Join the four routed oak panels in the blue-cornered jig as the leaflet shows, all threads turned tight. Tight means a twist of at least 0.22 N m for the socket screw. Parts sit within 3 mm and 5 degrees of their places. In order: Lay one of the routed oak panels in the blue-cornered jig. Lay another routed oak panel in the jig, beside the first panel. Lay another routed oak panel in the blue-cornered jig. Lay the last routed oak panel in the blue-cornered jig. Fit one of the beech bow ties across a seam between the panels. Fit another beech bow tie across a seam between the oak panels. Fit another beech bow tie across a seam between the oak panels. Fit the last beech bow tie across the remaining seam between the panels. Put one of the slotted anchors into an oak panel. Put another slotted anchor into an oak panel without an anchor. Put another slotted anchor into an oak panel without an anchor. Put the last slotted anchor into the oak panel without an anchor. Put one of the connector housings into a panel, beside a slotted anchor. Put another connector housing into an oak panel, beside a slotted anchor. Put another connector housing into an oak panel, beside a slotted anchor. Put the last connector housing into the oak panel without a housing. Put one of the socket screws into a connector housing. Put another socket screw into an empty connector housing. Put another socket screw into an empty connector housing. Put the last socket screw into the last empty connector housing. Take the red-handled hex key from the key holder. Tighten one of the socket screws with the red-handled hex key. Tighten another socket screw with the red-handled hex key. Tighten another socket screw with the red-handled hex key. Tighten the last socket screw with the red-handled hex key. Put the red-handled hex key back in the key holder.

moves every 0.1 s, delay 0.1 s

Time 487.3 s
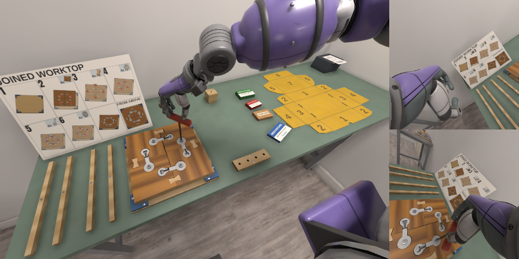C549 R485580333500600500407500536034t515522625i520571626m504571625r487572621e579510312 L376526270500600500537500407012t518472606i518434608m506457574r490460565e380524189 E478549

R504500500500462500500e502540507
R505501500500459500500
R505501501500455500500
R503500501500454500500
R502503501500459500500
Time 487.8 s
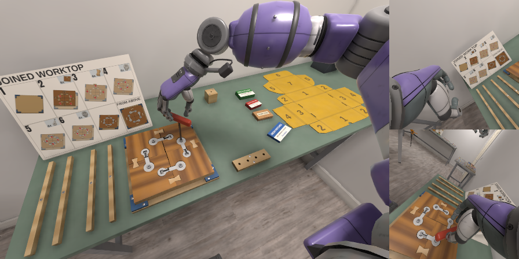C549 R487580333500600500407500464034t515522625i520571626m504571625r487572621e576526316 L376526270500600500537500407012t518472606i518434608m506457574r490460565e380524189 E478549

R502506501500468500500e473504509
R502509501501480500500
R501511501501490500500
R501513500
R500511500500504499500
